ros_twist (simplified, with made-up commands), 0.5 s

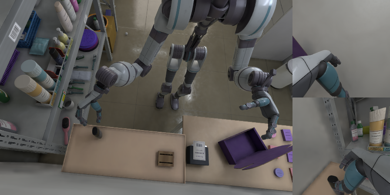R 563 -597 157, 70 15 -70, 21 -98 0, 47, tips 21 24 153, 29 92 155, 6 92 154. L 570 136 380, 61 -78 15, -79 -61 4, 119, tips 21 13 152, 30 -130 154, 6 -130 154. Base. Camera 760 -348 1045, -37 4 -93, -5 100 6

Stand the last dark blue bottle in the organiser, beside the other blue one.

right_twist: {linear: {x: 0.023, y: 0.018, z: -0.025}, angular: {x: 0.02, y: 0.01, z: -0.02}}
right_gripper: {position: 0.048}
right_thumb: {thumb_x: 0.000, thumb_y: 0.000, thumb_z: 0.000}
right_index: {index_x: 0.000, index_y: 0.000, index_z: 0.000}
right_middle: {middle_x: 0.000, middle_y: 0.000, middle_z: 0.000}
left_twist: {linear: {x: 0.000, y: 0.000, z: 0.000}, angular: {x: 0.00, y: 0.00, z: 0.00}}
left_gripper: {position: 0.119}
left_thumb: {thumb_x: 0.000, thumb_y: 0.000, thumb_z: 0.000}
left_index: {index_x: 0.000, index_y: 0.000, index_z: 0.000}
left_middle: {middle_x: 0.000, middle_y: 0.000, middle_z: 0.000}
cmd_vel: {linear: {x: 0.000, y: 0.000}, angular: {z: 0.000}}
